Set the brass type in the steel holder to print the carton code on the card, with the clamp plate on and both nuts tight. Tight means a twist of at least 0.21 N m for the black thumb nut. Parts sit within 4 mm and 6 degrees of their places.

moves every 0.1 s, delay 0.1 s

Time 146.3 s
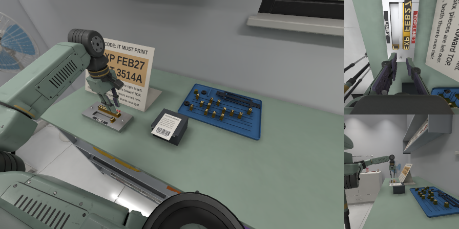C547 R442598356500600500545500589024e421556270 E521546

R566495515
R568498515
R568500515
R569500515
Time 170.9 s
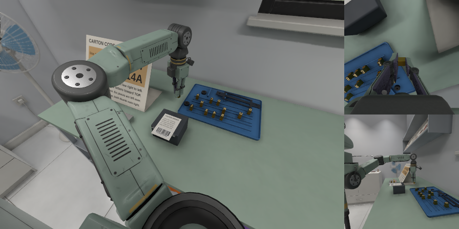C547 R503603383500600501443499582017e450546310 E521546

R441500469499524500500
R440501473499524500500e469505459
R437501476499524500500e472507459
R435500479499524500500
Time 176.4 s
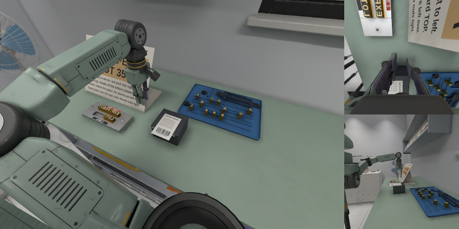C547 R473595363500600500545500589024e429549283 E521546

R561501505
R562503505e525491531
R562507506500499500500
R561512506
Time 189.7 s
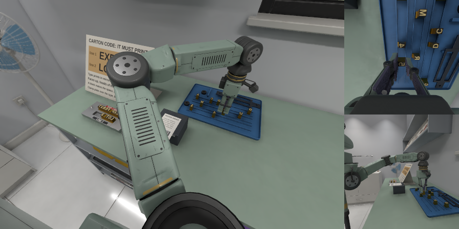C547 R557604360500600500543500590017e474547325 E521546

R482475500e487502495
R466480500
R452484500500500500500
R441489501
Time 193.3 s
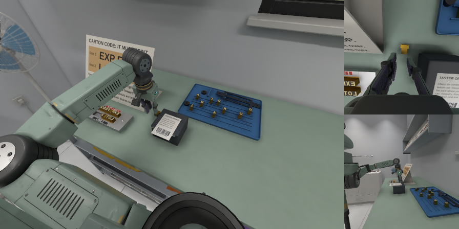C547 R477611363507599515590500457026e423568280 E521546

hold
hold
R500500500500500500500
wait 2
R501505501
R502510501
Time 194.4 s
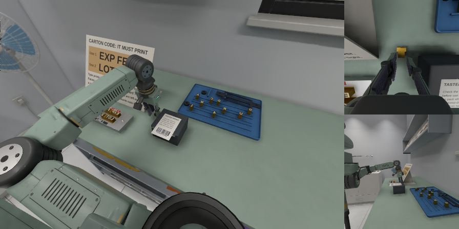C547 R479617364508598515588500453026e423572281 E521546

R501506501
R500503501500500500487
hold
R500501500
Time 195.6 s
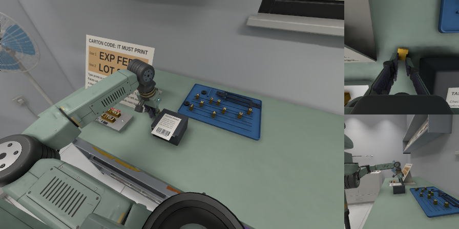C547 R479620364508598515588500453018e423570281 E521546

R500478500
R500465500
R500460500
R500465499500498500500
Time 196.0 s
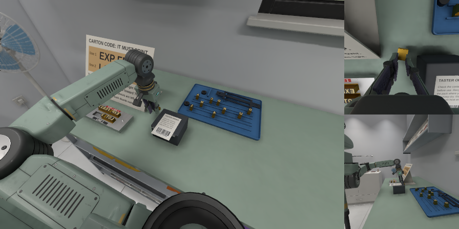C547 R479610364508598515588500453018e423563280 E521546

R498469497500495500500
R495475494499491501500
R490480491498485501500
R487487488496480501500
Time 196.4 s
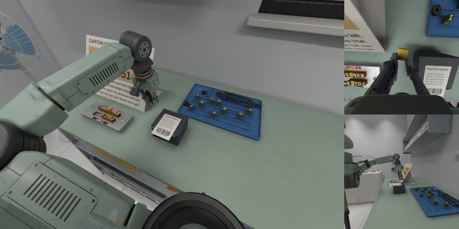C547 R478598362506599515592500462018e425556279 E521546

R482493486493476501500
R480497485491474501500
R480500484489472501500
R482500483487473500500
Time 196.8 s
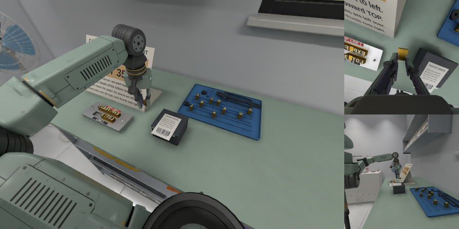C547 R470596356501600506600499496018e425550275 E521546

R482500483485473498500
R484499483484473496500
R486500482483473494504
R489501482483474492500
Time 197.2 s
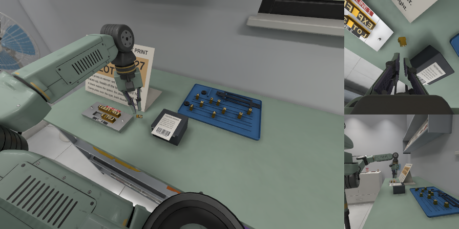C547 R463595349506599486594499535010e426547275 E521546

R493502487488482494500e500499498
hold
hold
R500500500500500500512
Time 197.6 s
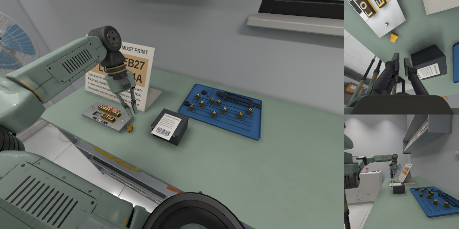C547 R461596345517595475584499554011e426546274 E521546

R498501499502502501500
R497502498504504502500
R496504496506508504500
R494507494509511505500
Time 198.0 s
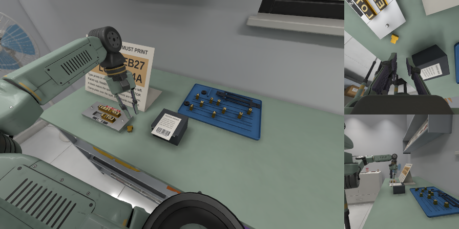C547 R460596344514596478586499551023e425546272 E521546

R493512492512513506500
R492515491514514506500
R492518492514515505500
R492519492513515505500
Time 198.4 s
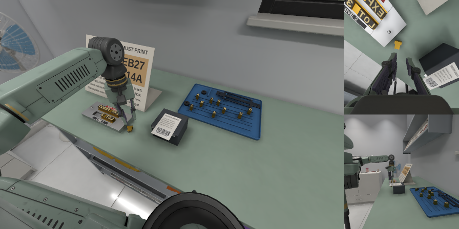C547 R457602341503600493594500534023e422548263 E521546

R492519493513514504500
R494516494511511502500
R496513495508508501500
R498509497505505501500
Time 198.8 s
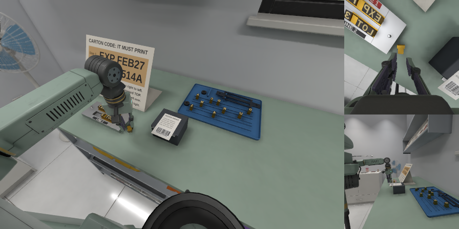C547 R454609338499599510599500516023e419555251 E521546

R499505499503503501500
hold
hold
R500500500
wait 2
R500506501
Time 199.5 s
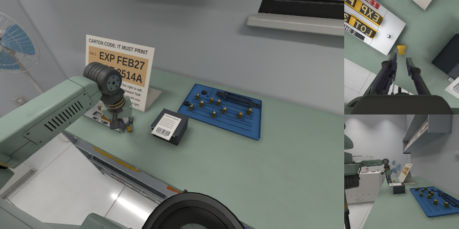C547 R454611338498599514599500512023e418558247 E521546

R499512502
R500516503
R500516503
R500515502
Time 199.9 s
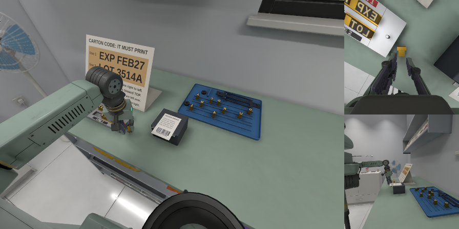C547 R453615339498599514599500512023e417560248 E521546

R499512501
R499507501
R500504500
hold
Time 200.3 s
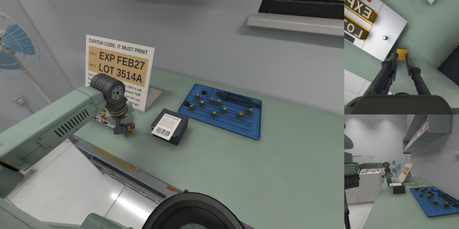C547 R453620339498599514599500512023e417562248 E521546

hold
hold
Re502492500
Re504483499
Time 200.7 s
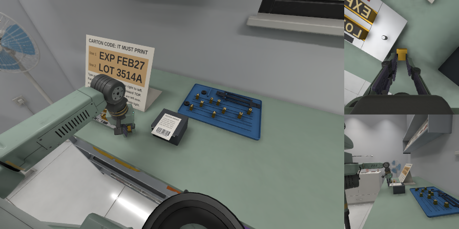C547 R453620339498599514599500512023e417562248 E521546

Re505477497
R500500500500500499489e506477498
Re503488498
Re500502501
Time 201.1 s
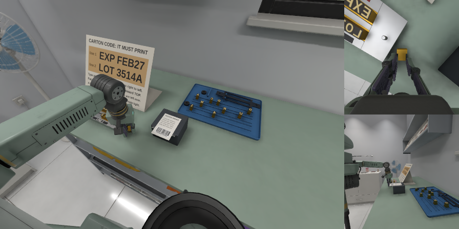C547 R453620339499599514599500512020e419554248 E521546

R500500500500500500500
hold
R499500500500500500492
hold
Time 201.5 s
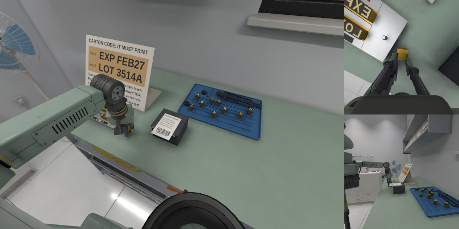C547 R453620339499599514599500512018e419555248 E521546

R500493500
R500484500
R500479499499498500500
R501481498498496500500
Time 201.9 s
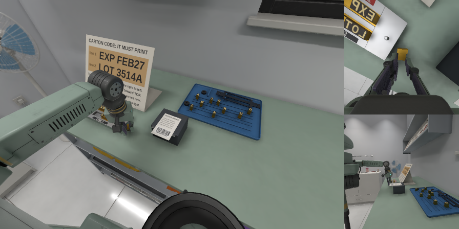C547 R453616339499599514599500512017e419553247 E521546

R501485497496493500500
R501488496494490499500
R501492494492487498500e501498510
R502496493491486497500e498508513
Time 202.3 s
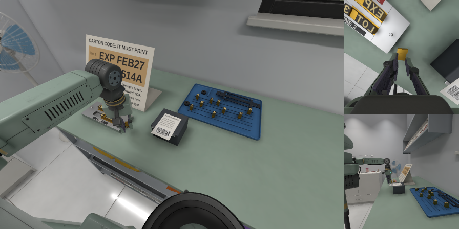C547 R454610338498600507597500524017e421549249 E521546

R502499493490485496500e498508513
R502500493489485496500
R502500493489485495500
R502500493489485494500
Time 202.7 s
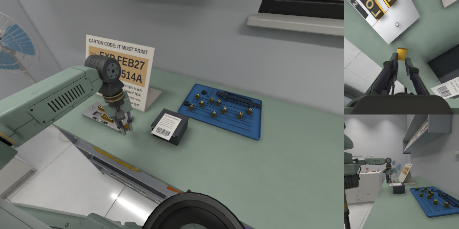C547 R454609335504600493590500544017e420551254 E521546

R501500494489485493500
R502500494489485493500
R502500494490486492500
R502500494490486491500
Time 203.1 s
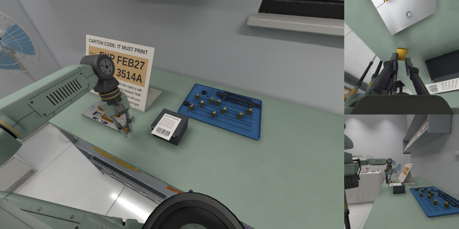C547 R455609332517596479578500563017e420551257 E521546

R502499494490486491500e499503502
R502499495490486490500e500499500
R502499495491487489500e499502497
R502500495492486489500e497509495
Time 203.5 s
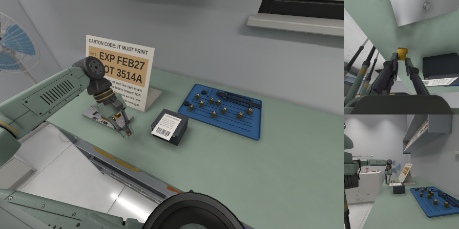C547 R456610330535589471564500577017e420552258 E521546

R502499495492486488500e496512494
R502499495492487488500
R502499495492487487500
R502499496493487486500
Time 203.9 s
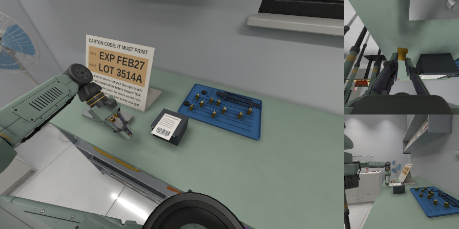C547 R457609328555578470548500588017e419556256 E521546

R502500497494487486500
R502500497495487485500
R502501497496488485500
R501502497496488485500e497518483
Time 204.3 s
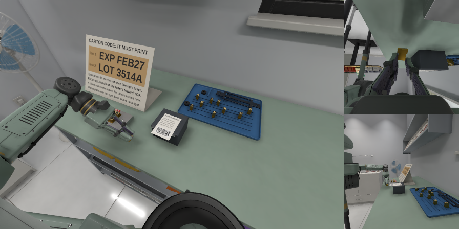C547 R458609326575562476530500595017e417564251 E521546

R501502497496488485500
R501502498497489485500
R502503498498491485500
R501503498498492487500
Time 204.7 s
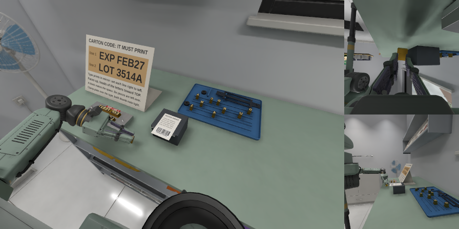C547 R458610325589543487514500599017e416572244 E521546

R501502499499495491500
R500501500500497494500
R500501500500498496500
R500501500
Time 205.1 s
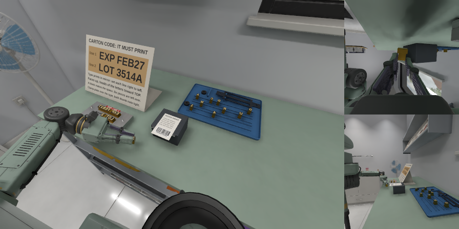C547 R459611325595532493507500600017e415580241 E521546

hold
hold
hold
R500503500
R500506500e499492502
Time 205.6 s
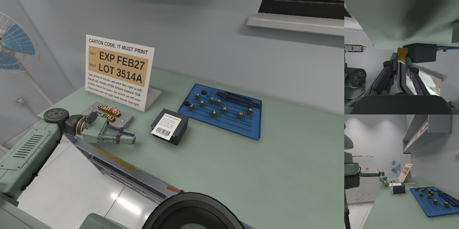C547 R459611325595531494507500600017e416581240 E521546

R500508500
R500509500
R500508500
R500506500
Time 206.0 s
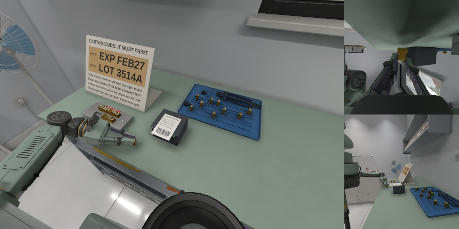C547 R459615325595531494507500600017e415580241 E521546

R500504500
R500503500500500500510
hold
hold
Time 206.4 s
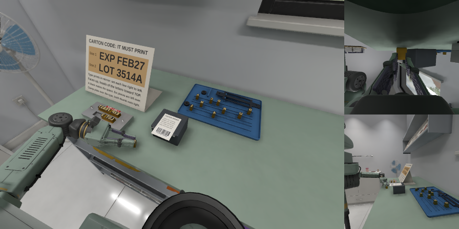C547 R459616325595531494507500600021e415581241 E521546

hold
R500499500
R500497500
R500494500
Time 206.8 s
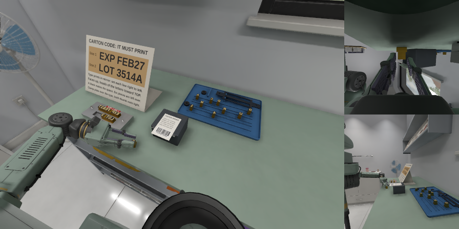C547 R459616325595531494507500600028e415581241 E521546

R500485500
R500478500
R500477501500502502500e501473504
R501481502500505505500
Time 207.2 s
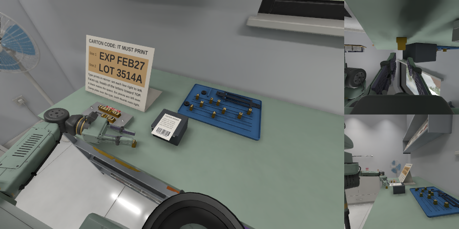C547 R459609325595531494507500600028e415579240 E521546

R502489503501508510500
R503495503502510513500
R502500504503510516500
R502501504504509518500
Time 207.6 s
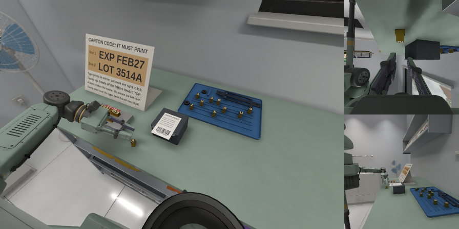C547 R460604326588545484518500598028e416566246 E521546

R503501503504508518500e505472510
R502501502504507518500
R502501503505506519500
R501502502506504519500
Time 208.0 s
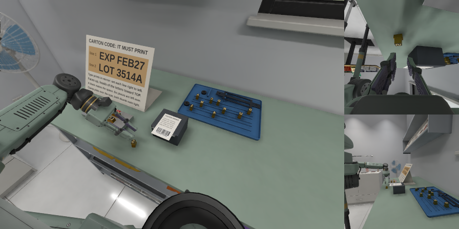C547 R460606327571567478529500596028e418557251 E521546

R501501502507503518500e506481495
R500501501506501518500e503490493
R500500500506500518500e502494491
R500500499506498518500e501497490
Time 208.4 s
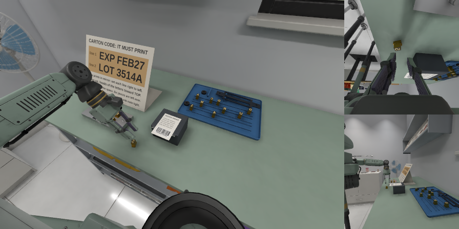C547 R461606328549585483533500594028e420549249 E521546

R500501498506497518500e500501490
R500501499506495518496e499503491
R499502498505494518500e500499493
R499503497504492518500e500499495
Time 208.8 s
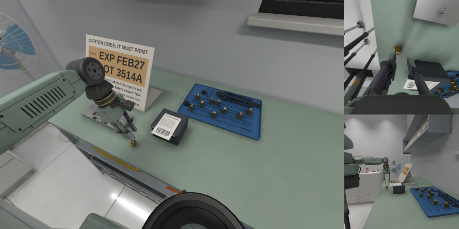C547 R461606327526596493528500596026e421549245 E521546

R499504496504491516500e499503497
R499504496503491513500e498506498
R498503496502490510500e501499499
R498504496501490507500
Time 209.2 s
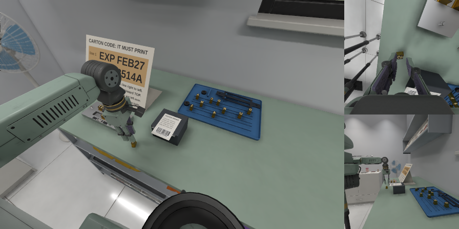C547 R460608326505600499515500599024e420550244 E521546

R499502497500494504500
hold
hold
hold
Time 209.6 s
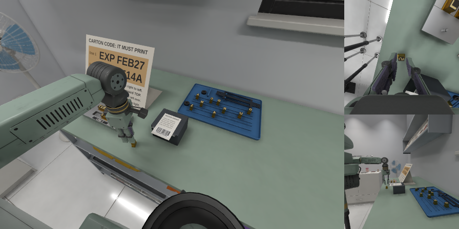C547 R460609325500600500508500600024e421547243 E521546

hold
R500503499
R500507499500499500500
R500513499
R500516500
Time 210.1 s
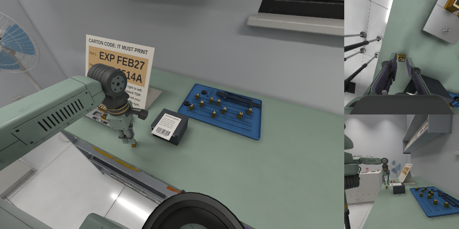C547 R460611325500600500507500600024e421548243 E521546

R500514500
R500510500
R500505500
R500502500500500500490
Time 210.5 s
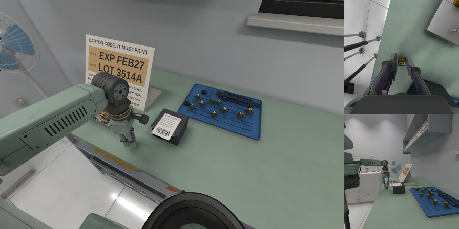C547 R460616325500600500507500600024e420550243 E521546

R500501500
hold
hold
hold
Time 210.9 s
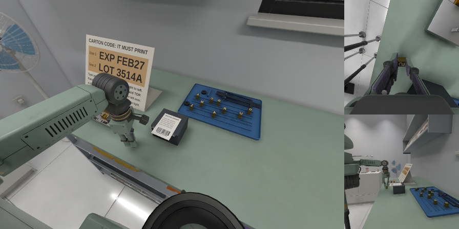C547 R460616325500600500507500600018e420550244 E521546

R500500500500500500494
R500498500
R500489500
R500479500
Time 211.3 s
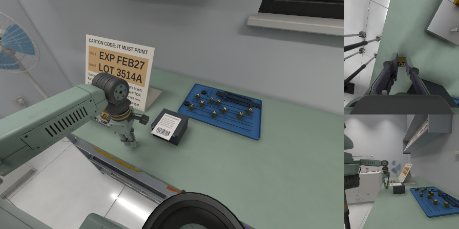C547 R460616325500600500507500600017e420550243 E521546

R500475500
R499478501
R493482505500502500500
R486486512500504500500
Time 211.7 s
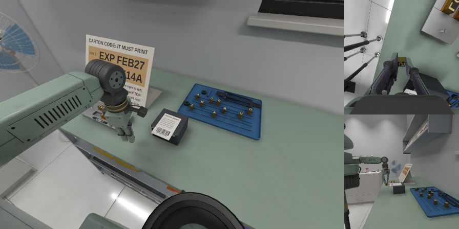C547 R459606325500600500507500600017e421547243 E521546

R475492521500506500500
R464497530500509500500
R456500537500511500500
R450500542500513500500
